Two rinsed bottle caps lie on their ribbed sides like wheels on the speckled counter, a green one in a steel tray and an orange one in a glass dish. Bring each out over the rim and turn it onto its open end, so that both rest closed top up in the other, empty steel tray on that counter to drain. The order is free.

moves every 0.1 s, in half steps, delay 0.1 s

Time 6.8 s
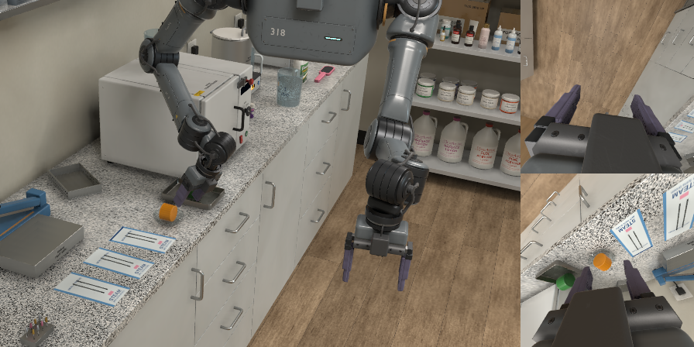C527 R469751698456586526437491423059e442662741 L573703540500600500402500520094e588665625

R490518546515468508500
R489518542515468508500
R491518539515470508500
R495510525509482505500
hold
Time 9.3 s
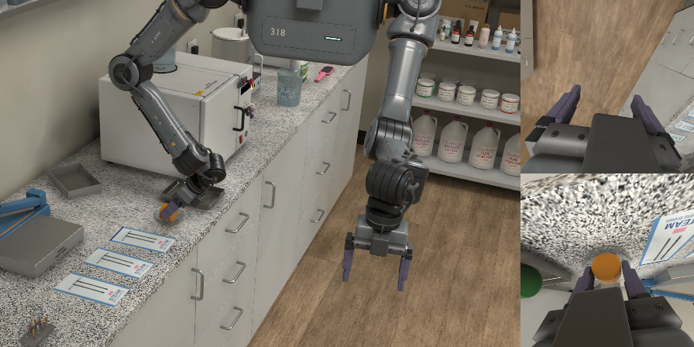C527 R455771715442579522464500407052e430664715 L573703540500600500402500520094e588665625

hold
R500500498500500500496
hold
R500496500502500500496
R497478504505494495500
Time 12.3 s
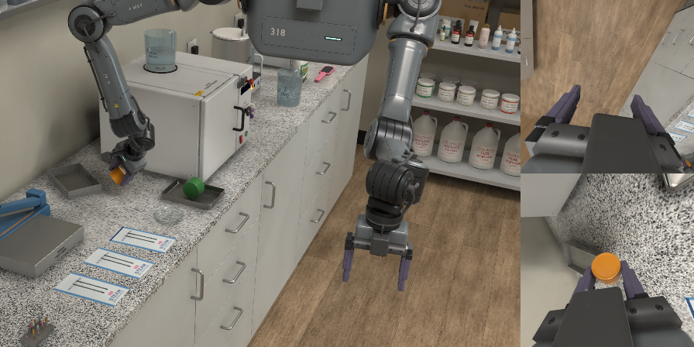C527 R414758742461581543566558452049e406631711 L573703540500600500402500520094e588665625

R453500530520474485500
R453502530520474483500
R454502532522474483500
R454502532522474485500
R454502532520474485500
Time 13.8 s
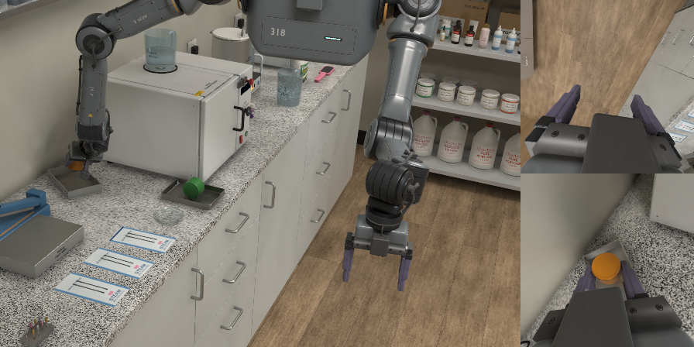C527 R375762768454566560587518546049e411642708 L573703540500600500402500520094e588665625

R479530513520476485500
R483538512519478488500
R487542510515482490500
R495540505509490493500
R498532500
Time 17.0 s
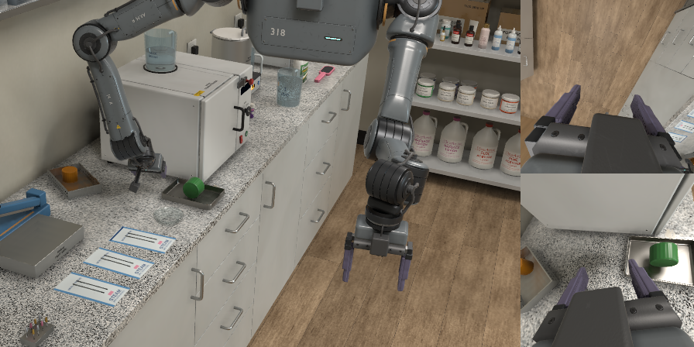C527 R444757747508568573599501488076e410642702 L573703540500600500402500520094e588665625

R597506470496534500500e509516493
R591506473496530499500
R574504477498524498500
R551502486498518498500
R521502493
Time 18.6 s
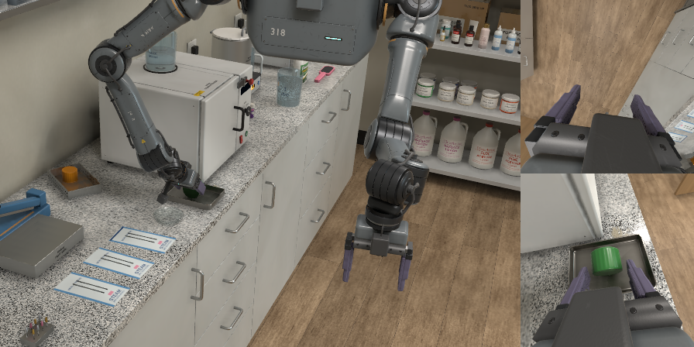C527 R470770751526569567593500464069e419654703 L573703540500600500402500520094e588665625

R501508508
hold
hold
R500500500500500500496
R500500500
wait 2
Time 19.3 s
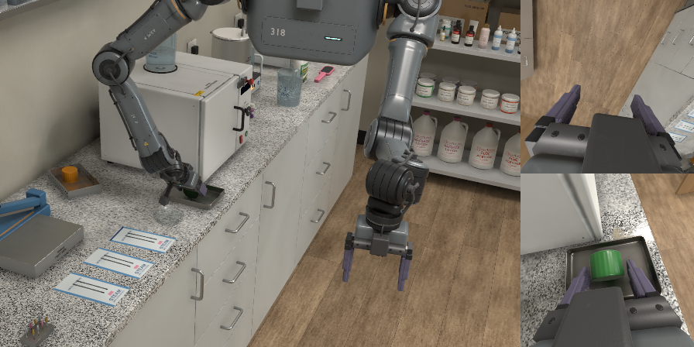C527 R471772753526569567593500464069e421656704 L573703540500600500402500520094e588665625

R500500500500500500496
hold
R500500500500500500496
hold
R500500500500500500496
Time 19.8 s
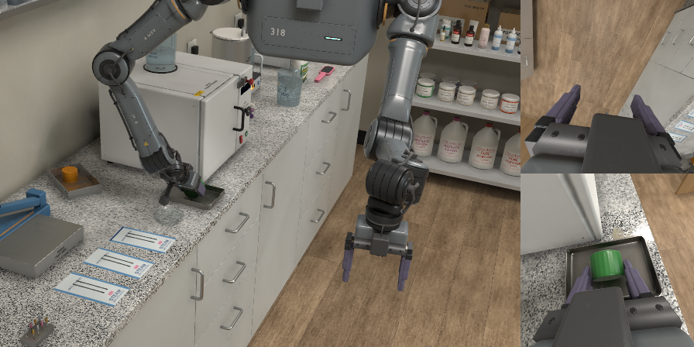C527 R471772753526569567593500464057e421656704 L573703540500600500402500520094e588665625

hold
R500496500498500500496
R494476501497504506500
R486456502496510513500
R476456501490516519500
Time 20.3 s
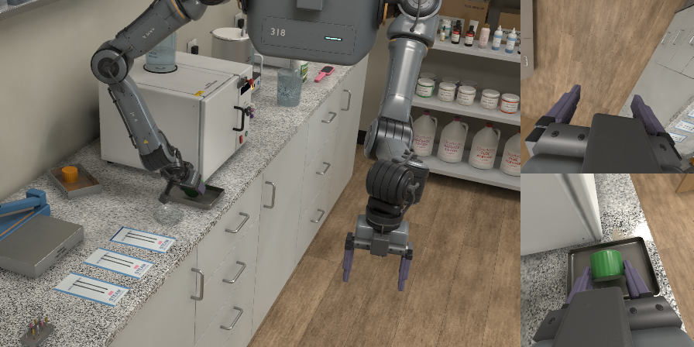C527 R470768753525572565592503462057e416651706 L573703540500600500402500520094e588665625

R468466500489520526500
R460472501489522528500
R458478501489520524500
R474488499492512515500
R492496499
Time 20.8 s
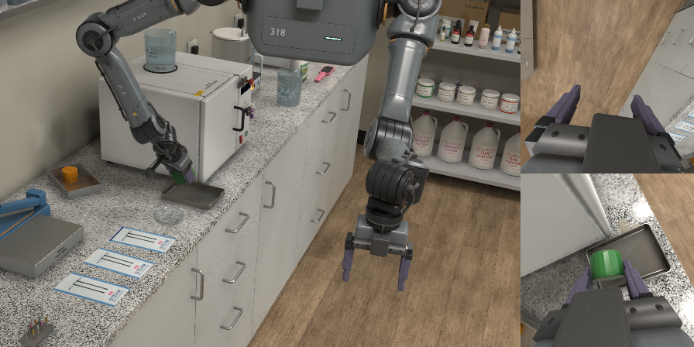C527 R461760753519582555582517446057e409638712 L573703540500600500402500520094e588665625

hold
hold
R474498501495508511500
R450494500491516521500
R438492502487520526500
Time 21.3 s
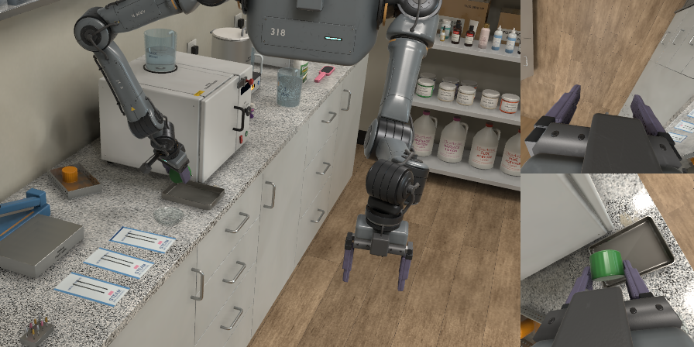C527 R456759753515585550577522440057e407633714 L573702540500600500402500520094e588665625

R438492502487522528500
R438494502489520528500
R438494502489520526500
R440496501487520526500
R438498502487520526500
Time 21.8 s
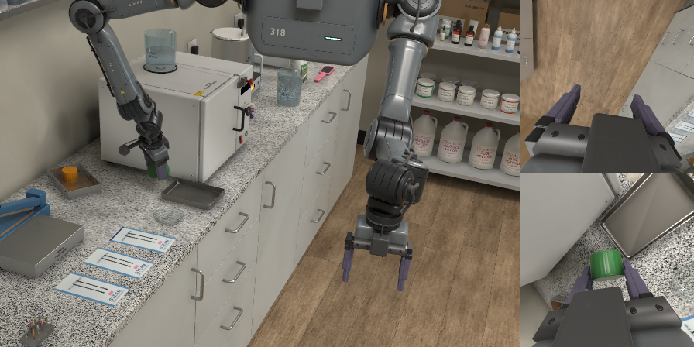C527 R441758754503592540559531425057e405625717 L573703540500600500402500520094e588665625

R438500502487520526500
R436500502487520528500
R436500502489520528500
R438500502489520526500
R437500500487520526500
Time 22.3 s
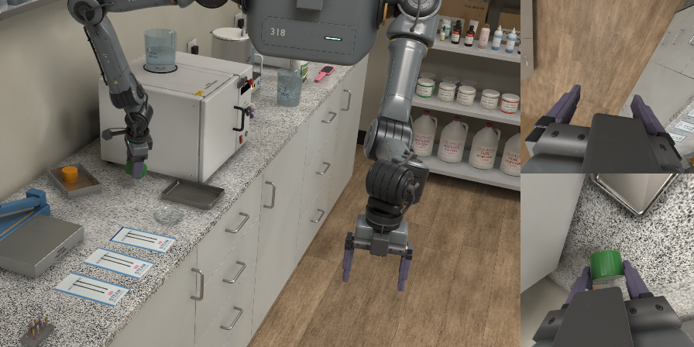C527 R423757754485594530534533412057e404621719 L573703540500600500402500520094e588665625

R438500502487520528500
R436502502489520528500
R438502504489520526500
R436500504489520526500
R438500504489520528500
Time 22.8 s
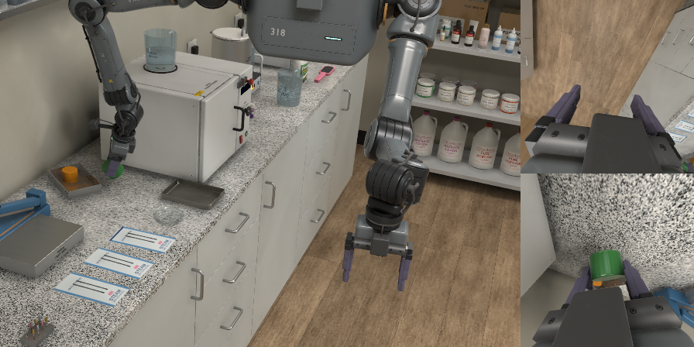C527 R405758755467591524508528404057e404622720 L573703540500600500402500520094e588665625

R440502501487520528500
R444506503487520526500
R448512502489520526500e507528495
R454518502489520528500
R464526500489520528500
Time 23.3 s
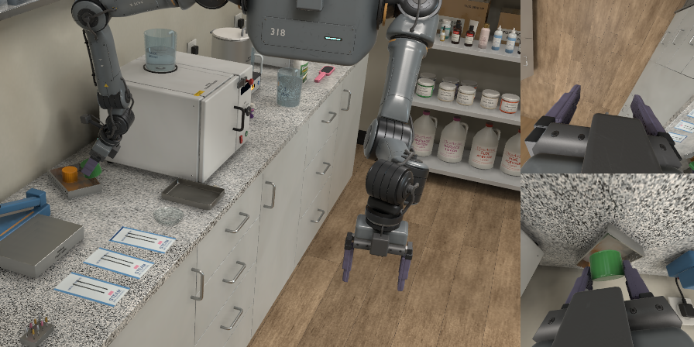C527 R387760755447582522481514403057e407629721 L573703540500600500402500520094e588666625

R470532504489520526500
R478540501491516521500
R486544500494512515500
R494540501497508508500
R498530500
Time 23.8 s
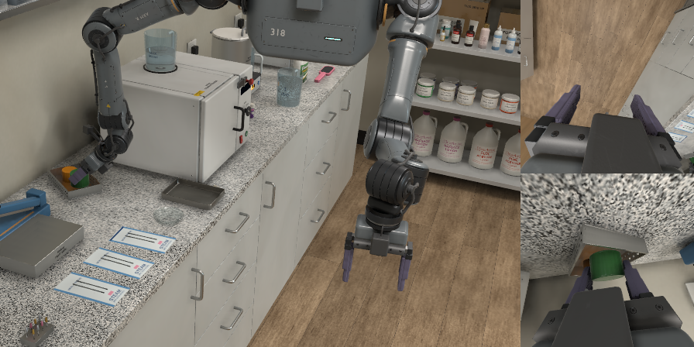C527 R381769756436573525465501406057e413641722 L573703540500600500402500520094e588666625

R500516500
hold
hold
R502506500500500498510
R502506500500500498507
hold
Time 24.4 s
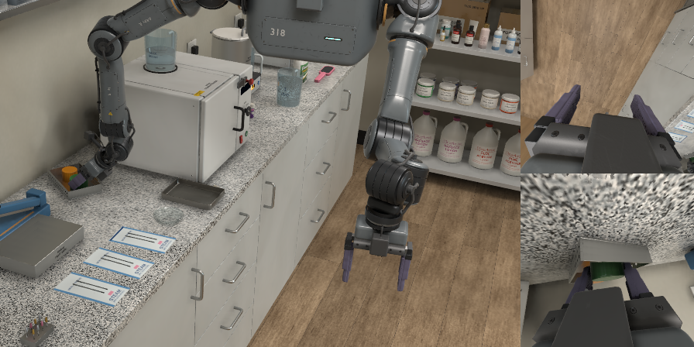C527 R380772756435571525464500407057e415645722 L573703540500600500402500520094e588666625

hold
R500494498
R509470495
R519448492
R527428491
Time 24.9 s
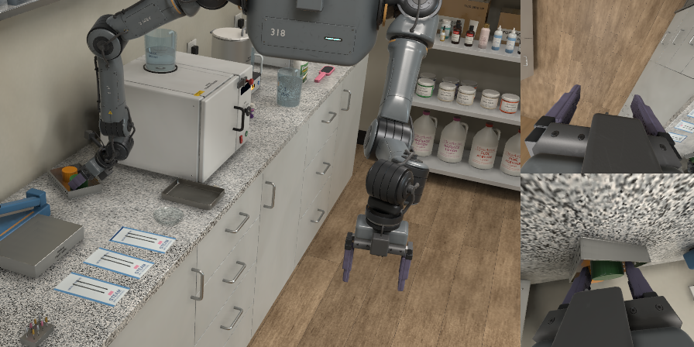C527 R382769755435572525464500407064e412639722 L573702540500600500402500520094e588666625

R531414488500500500515
R533408488
R533410488500498500521
R531420490
R523438493
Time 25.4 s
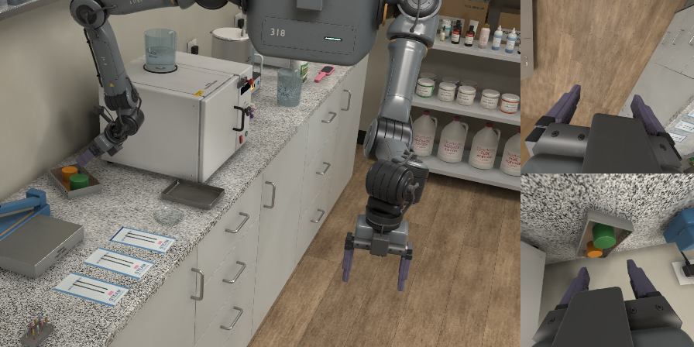C527 R390747752435572525464500407078e404622721 L573703540500600500402500520094e588666625

R512466497
R504490500
hold
hold
hold
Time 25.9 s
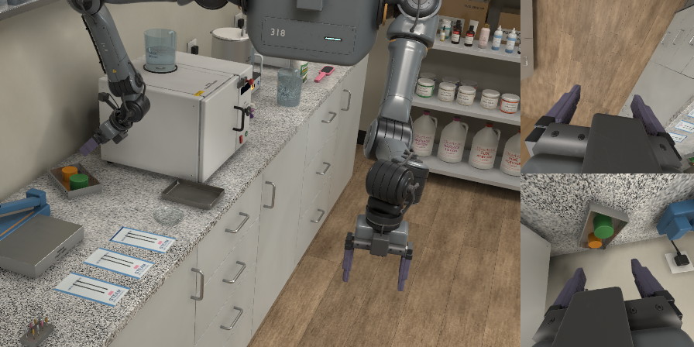C527 R394739751435572525464500407085e403614720 L573703540500600500402500520094e588666625

hold
hold
hold
hold
hold
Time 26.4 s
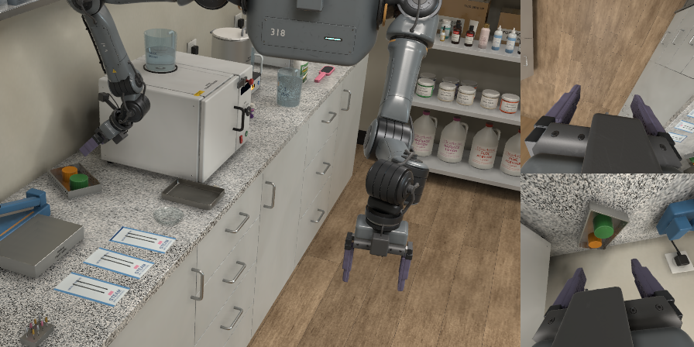C527 R393739751435572525464500407085e403615720 L573703540500600500402500520094e588666625

hold
hold
hold
hold
hold
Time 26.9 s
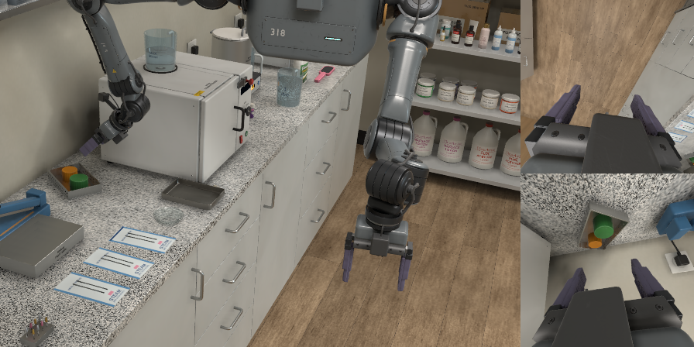C527 R393739751435572525464500407085e403615720 L573703540500600500402500520094e588666625

done
